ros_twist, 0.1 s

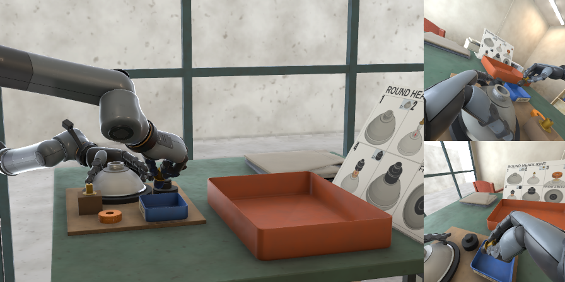R 640 -279 108, -11 64 -76, 98 19 2, 6, tips 17 32 124, 24 55 125, 6 54 124, -13 42 57. L 537 -103 51, 11 -91 -40, -99 -8 -9, 96, tips 21 16 121, 31 -120 117, 6 -109 123, -22 -144 97. Base. Camera 590 -1480 388, 13 98 -18, 99 -13 -1

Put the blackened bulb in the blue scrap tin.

right_twist: {linear: {x: -0.004, y: -0.030, z: -0.089}, angular: {x: 0.00, y: 0.00, z: 0.00}}
right_gripper: {position: 0.000}
right_thumb: {thumb_x: 0.000, thumb_y: 0.000, thumb_z: 0.000}
right_index: {index_x: 0.000, index_y: 0.000, index_z: 0.000}
right_middle: {middle_x: 0.000, middle_y: 0.000, middle_z: 0.000}
right_ring: {ring_x: 0.000, ring_y: 0.000, ring_z: 0.000}
left_twist: {linear: {x: 0.000, y: 0.000, z: 0.000}, angular: {x: 0.00, y: 0.00, z: 0.00}}
left_gripper: {position: 0.096}
left_thumb: {thumb_x: 0.000, thumb_y: 0.000, thumb_z: 0.000}
left_index: {index_x: 0.000, index_y: 0.000, index_z: 0.000}
left_middle: {middle_x: 0.000, middle_y: 0.000, middle_z: 0.000}
left_ring: {ring_x: 0.000, ring_y: 0.000, ring_z: 0.000}
cmd_vel: {linear: {x: 0.000, y: 0.000}, angular: {z: 0.00}}
